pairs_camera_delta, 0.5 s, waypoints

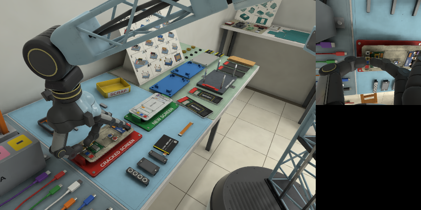R -202 114 583, -3 77 64, 58 -50 64, 7, tips 0 -16 158, 30 124 158, 0 14 160, -30 123 159. Camera 1285, 10 -82 -56

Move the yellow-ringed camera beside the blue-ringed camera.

position x=-1 y=+4 z=+2 rotation rx=+0.0 ry=-0.1 rz=+0.1 grip=-4 thumb thumb_x=+0 thumb_y=+2 thumb_z=+0 index index_x=+0 index_y=+2 index_z=-1 middle middle_x=+0 middle_y=-3 middle_z=+0 ring ring_x=+0 ring_y=+2 ring_z=-1
